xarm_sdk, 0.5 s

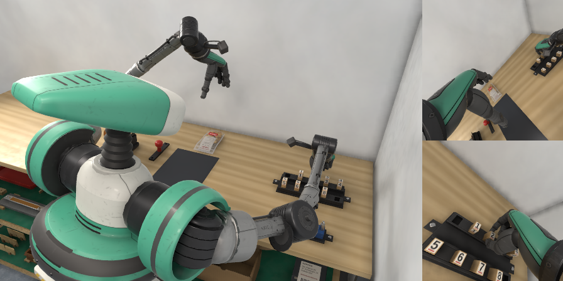R 743 -210 48, 1 -1 -100, 96 28 0, 8, tips 15 31 125, 15 64 126, 6 44 74, -10 40 66, -22 39 59. L 523 80 373, 0 0 -100, -100 0 0, 96, tips 15 12 123, 21 -106 124, 4 -106 125, -13 -107 122, -28 -104 102. Base. Camera -299 -538 807, 68 52 -52, 62 -79 2
right.set_servo_cartesian([742.5, -210.1, 48.3, 179.8, 0.5, 106.5])
right.set_gripper_position(67)
right.move_thumb(15.0, 31.1, 124.7)
right.move_index(15.2, 63.7, 125.6)
right.move_middle(6.3, 43.7, 74.2)
right.move_ring(-9.8, 39.9, 66.1)
right.move_little(-21.5, 39.3, 59.0)
left.set_servo_cartesian([523.2, 79.9, 373.4, -179.8, 0.2, -90.0])
left.set_gripper_position(850)
left.move_thumb(15.1, 12.0, 123.1)
left.move_index(21.1, -105.7, 124.2)
left.move_middle(4.0, -106.2, 125.3)
left.move_ring(-12.5, -106.9, 121.6)
left.move_little(-28.1, -104.4, 102.2)
base.move(0.0, 0.0, 0.0)

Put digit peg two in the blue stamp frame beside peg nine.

right.set_servo_cartesian([711.5, -220.7, 106.1, 179.9, 0.5, 106.6])
right.set_gripper_position(0)
right.move_thumb(16.7, 42.9, 120.7)
right.move_index(17.2, 53.2, 121.7)
right.move_middle(6.4, 43.8, 69.9)
right.move_ring(-9.8, 40.1, 62.3)
right.move_little(-20.5, 39.3, 56.0)
left.set_servo_cartesian([523.1, 79.8, 373.5, -179.8, 0.2, -90.1])
base.move(0.2, -0.2, 0.0)
